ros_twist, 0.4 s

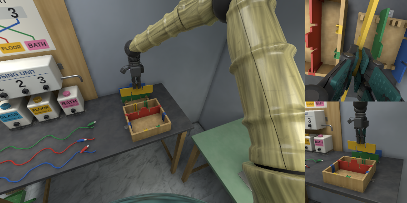R 841 -22 953, 0 0 -100, 100 8 0, 5. Camera 133 -13 1459, 73 -11 -67, -15 -99 0

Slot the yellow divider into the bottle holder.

twist: {linear: {x: -0.133, y: 0.000, z: 0.014}, angular: {x: -0.01, y: 0.00, z: -1.22}}
gripper: {position: 0.000}
